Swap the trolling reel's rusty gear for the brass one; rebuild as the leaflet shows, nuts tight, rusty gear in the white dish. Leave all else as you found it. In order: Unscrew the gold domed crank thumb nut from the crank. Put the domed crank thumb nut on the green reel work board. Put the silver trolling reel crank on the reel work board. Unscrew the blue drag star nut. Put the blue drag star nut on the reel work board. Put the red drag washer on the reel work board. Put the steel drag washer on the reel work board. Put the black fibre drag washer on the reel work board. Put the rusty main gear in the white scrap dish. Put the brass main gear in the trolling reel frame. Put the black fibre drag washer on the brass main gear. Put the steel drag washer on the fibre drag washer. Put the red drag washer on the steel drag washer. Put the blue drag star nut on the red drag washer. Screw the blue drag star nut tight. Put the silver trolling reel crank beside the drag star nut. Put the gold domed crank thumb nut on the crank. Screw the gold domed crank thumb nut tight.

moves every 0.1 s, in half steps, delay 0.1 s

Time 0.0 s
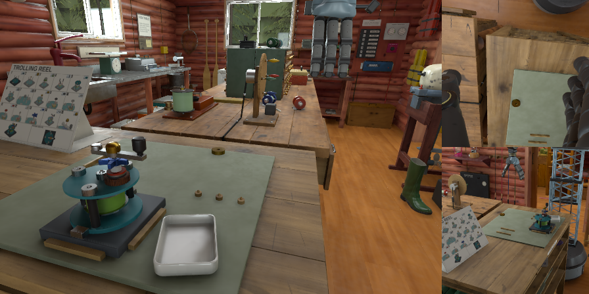C521 R566512430500600500476500403152t500408676i530590678m500590678r470590678e596334401

hold
Ri500503499r500503499
Ri500513494r500513494
Ri500520490r500520490
Ri500528483r500528483
Ri500522485r500522485
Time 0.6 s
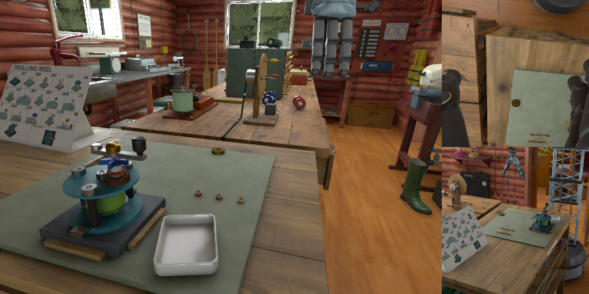C521 R566512430500600500476500403152t500408676i530606671m500590678r470606671e596334401

Ri500512491r500512491
Ri500506495r500506495
Ri500503497r500503497
hold
R495500495500504500500t500504500i500502498m500497500r500502498
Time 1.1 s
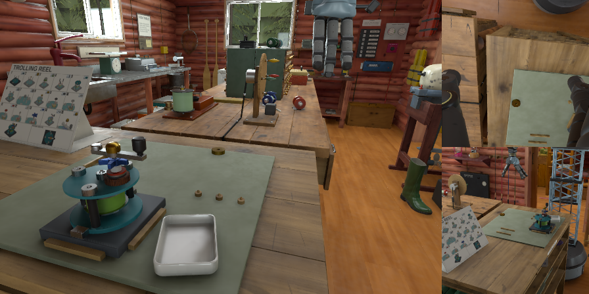C521 R566512430500600500476500403152t500407676i530622659m500590678r470622659e596334401

R483500490500510500500t500507500m500493500
R463498479500520500500t500510500m500490500
R440496465500530500500t500510500m500490500
R422496451500542500500t500510499m500490499
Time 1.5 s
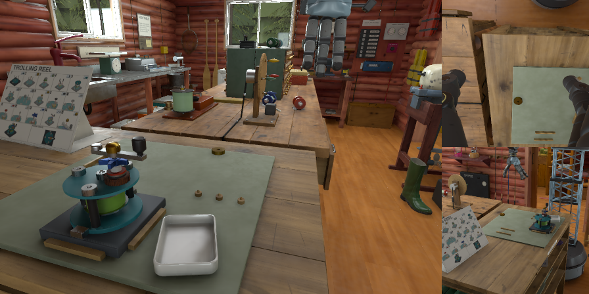C521 R561512427500600499465499406142t500416676i530622660m500581679r470622660e593334399

R409498443500552500500t500508499m500490499
R399498439500556500500t500507499m500490499
R398496437500556500500t500506500m500490500
R398496437500554500500t500507500m500489500
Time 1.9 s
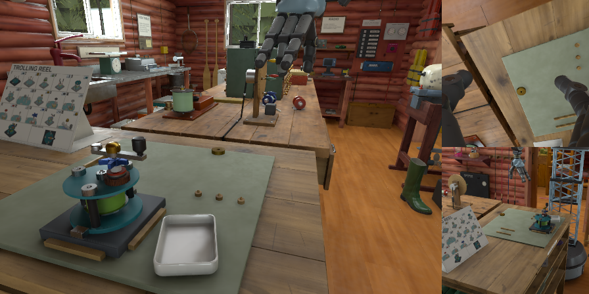C521 R541511415500600500433499426119t500426676i530622660m500568678r470622660e576334388

R400496437500554500500t500508500m500489500
R400496437500556500500t500508500m500494500
R397496439500556500500t500509500m500496500
R400496437500556500500t500509500
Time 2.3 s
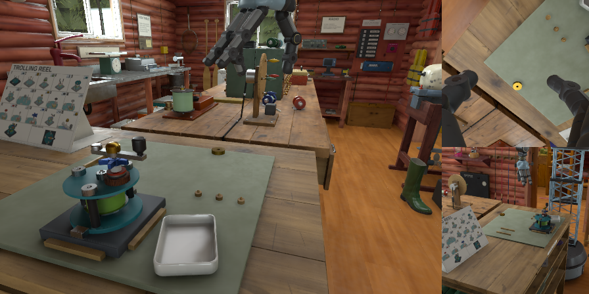C521 R520510402500600500408500460101t500434676i530622660m500558678r470622660e560336372

R400496437502556500500t500498500m500497500e432518408
R399496439502556500500t500500501i500501499m500492500r500501499e434522406
R399496439500556500500t500499500i500503497m500499501r500503497e440526409
R399498439500556502500t500505499m500501500
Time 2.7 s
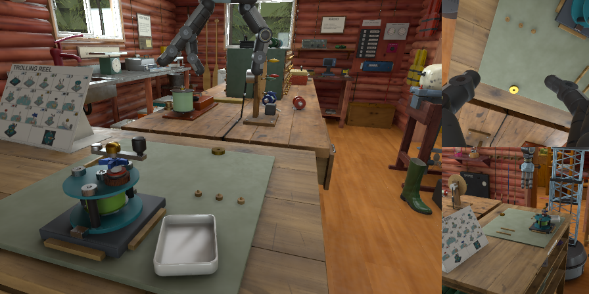C521 R498509389500600500400500501093t500436676i530621660m500553678r470621660e545340353

R399496439500556502500t500506499i500505496r500505496
R400496437500556500500
R400496437502554500500i500503497m500501500r500503497
R400498437502554500500
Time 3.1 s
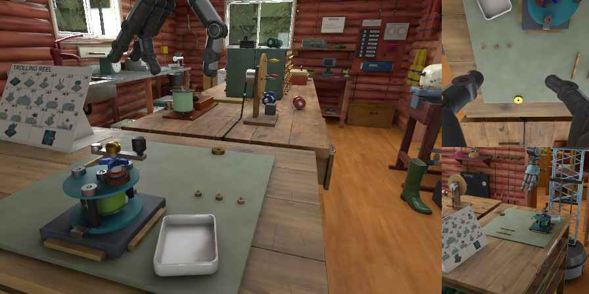C521 R477509376501600500409501542090t500441676i530625657m500555678r470625657e534347335

R401496440500556502500
R401496440500556502500
R399498439502556502500
R405498442502552500500
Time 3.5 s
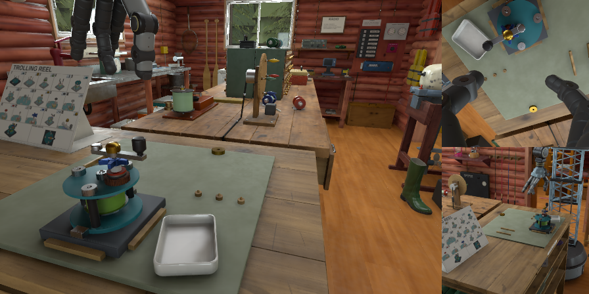C521 R456508363501600500433501575090t500442675i530625657m500555678r470625657e527357319

R418498450500546500500
R439498463500536502500
R463498479500522502500
R480498487500512502500
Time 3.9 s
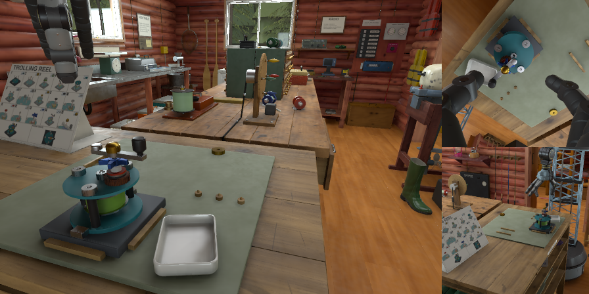C521 R440507353501600500459500591090t500442675i530625657m500555678r470625657e521369308

hold
hold
hold
hold
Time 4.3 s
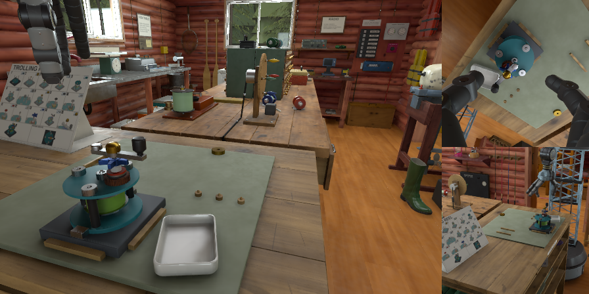C521 R438507352501600500463500593090t500442675i530625657m500555678r470625657e521371307

hold
R504506501500510500500t500502500m500498500
R510514501500524500500t500506500m500494500
R518526503500542500500t500509500m500491499e497516477
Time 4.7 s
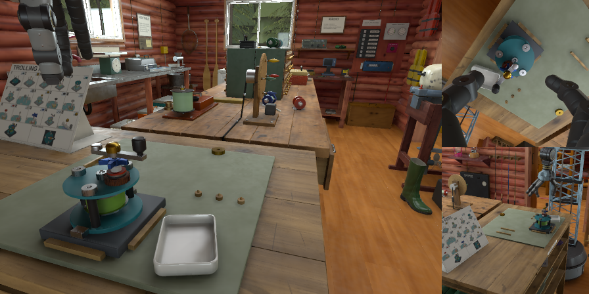C521 R439508352500600500467500594089t500442675i530625657m500555678r470625657e521371307

R522536499500558502500t500511495m500489494
R527542498502566500500t500512490m500489489
R528542502502568500500t500512486m500489485
R528542502500568500500t500511486m500490488
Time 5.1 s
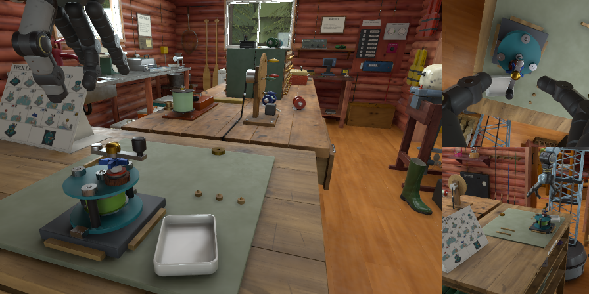C521 R444516352500600500509500600061t500456670i530625657m500540670r470625657e520375302

R528542502500568500500t500510491m500490493
R528542502500568500500m500490497
R526542500500568500500t500504498m500494499
R526540500500566500500t500503500m500495500e495530475
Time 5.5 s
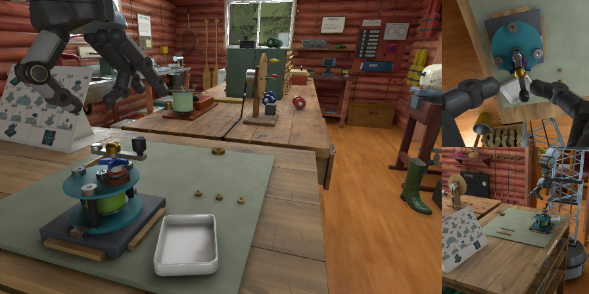C521 R449525353500600500557500582037t500468657i530625657m500528660r470625657e519380298

R526538502502562500500t500504501
R520530501502548500500t500499501i500499501m500496499r500499501
R514520500500532500500t500501500i500496503m500494498r500496503
R506508501500516500500t500502501i500500501m500500499r500500501
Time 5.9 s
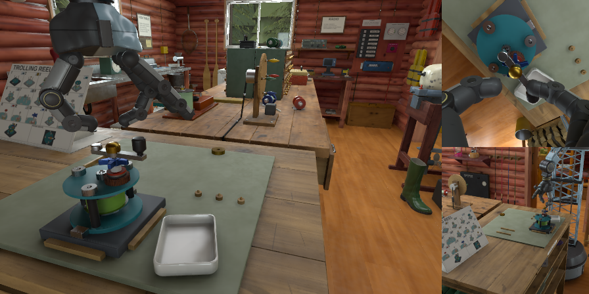C521 R454532353500600500585500553031t500470657i530624657m500524660r470624657e518386294

Rt500502500m500499500
R500500500t500503500m500503501
hold
Ri500501499r500501499
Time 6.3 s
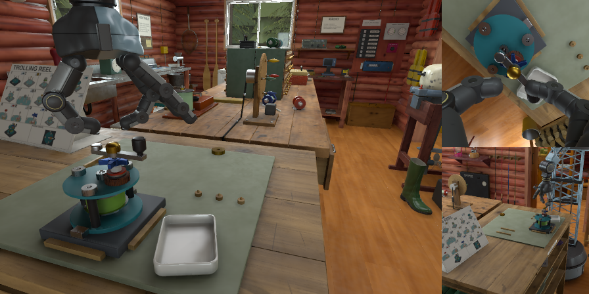C521 R454533353500600500587500549028t500472658i530624658m500523660r470624658e518387294

hold
R500502500
R500510500
R500520500
R498532500
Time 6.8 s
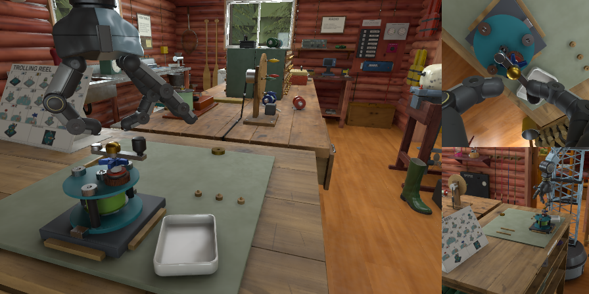C521 R454533353500600500587500549028t500473658i530625657m500524660r470625657e518387294

R498536500
R498532500
R498526500
R500514500
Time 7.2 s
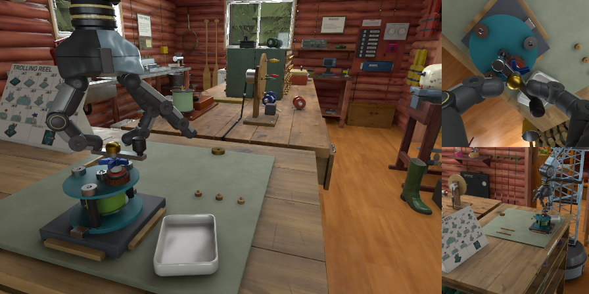C521 R454540353500600500587500549028t500473658i530625657m500524660r470625657e516393295

R500504500
hold
hold
Rt500504500m500497500
Rt500505500m500495500
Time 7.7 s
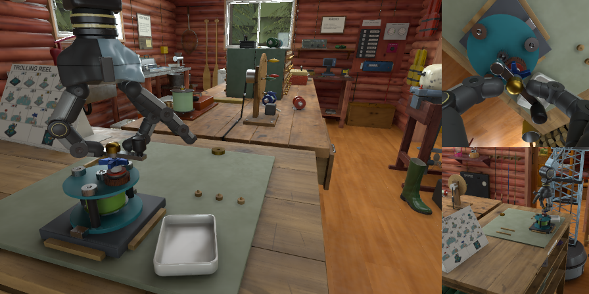C521 R454542353500600500587500549028t500473658i530625657m500524660r470625657e516394296

hold
Rt500499500m500500501
Rt500505497i500497503m500490495r500497503
Rt500512493i500494505m500479488r500494505
Rt500517490i500493506m500472482r500493506
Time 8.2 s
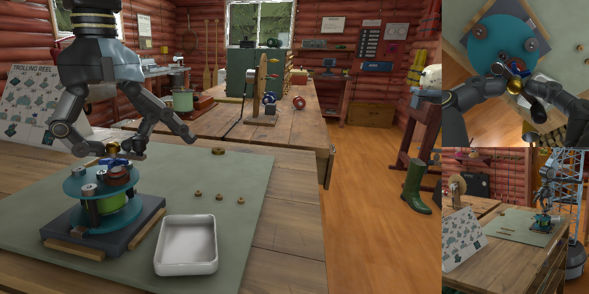C521 R454542353500600500587500549023t500475658i530624657m500522660r470624657e516394296

Ri500492506m500476485r500492506
Rt500517491i500492506m500475485r500492506
Rt500517492i500492506r500492506
Ri500492505r500492505
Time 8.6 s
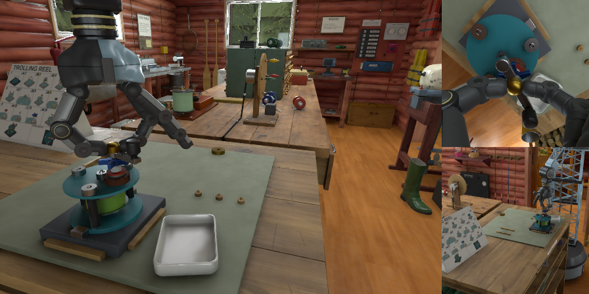C521 R454543353500600500587500549016t500478656i530615664m500518658r470615664e516394296

Ri500492505r500492505
Rt500516491i500492505m500474484r500492505
Ri500492505r500492505
Ri500492504r500492504
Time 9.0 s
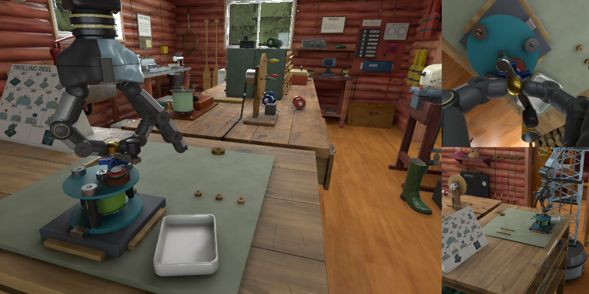C521 R454542353501600500587499549015t500479657i530606671m500518659r470606671e516394295

Ri500493503r500493503
R502496500
Ri500496502r500496502
hold
hold
